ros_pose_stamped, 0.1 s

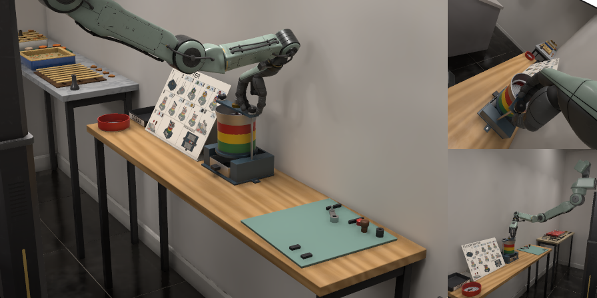R 726 54 259, 0 0 -100, -21 98 0, 41, tips 20 26 148, 30 86 150, 8 86 150, -14 49 80. Base. Camera -581 -1855 966, 50 79 -35, 85 -53 0
pose: {position: {x: 0.7260, y: 0.0539, z: 0.2588}, orientation: {x: -0.103, y: 0.995, z: 0.001, w: 0.002}}
gripper: {position: 0.0406}
thumb: {thumb_x: 0.0196, thumb_y: 0.0260, thumb_z: 0.1484}
index: {index_x: 0.0303, index_y: 0.0857, index_z: 0.1500}
middle: {middle_x: 0.0080, middle_y: 0.0857, middle_z: 0.1500}
ring: {ring_x: -0.0135, ring_y: 0.0486, ring_z: 0.0797}
base: {forward: 0.0000, left: 0.0000, turn_left: 0.000}

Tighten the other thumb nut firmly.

pose: {position: {x: 0.7260, y: 0.0535, z: 0.2596}, orientation: {x: -0.103, y: 0.995, z: 0.001, w: 0.003}}
gripper: {position: 0.0405}
thumb: {thumb_x: 0.0194, thumb_y: 0.0261, thumb_z: 0.1484}
index: {index_x: 0.0304, index_y: 0.0856, index_z: 0.1500}
middle: {middle_x: 0.0078, middle_y: 0.0863, middle_z: 0.1502}
ring: {ring_x: -0.0135, ring_y: 0.0485, ring_z: 0.0798}
